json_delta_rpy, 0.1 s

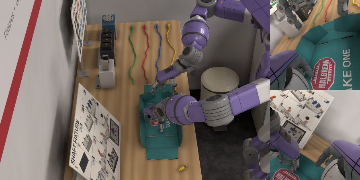R 520 69 115, 11 13 -98, 97 21 14, 47, tips 15 4 123, 15 89 124, 6 44 74, -10 40 66. L 546 163 16, 1 0 -100, -69 73 0, 51, tips 14 -1 124, 13 -90 125, 6 -44 73, -10 -40 65. Base. Camera 334 1500 1498, 15 -71 -68, -99 -16 -6

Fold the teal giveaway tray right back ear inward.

{"left": {"grip": 0.51}}
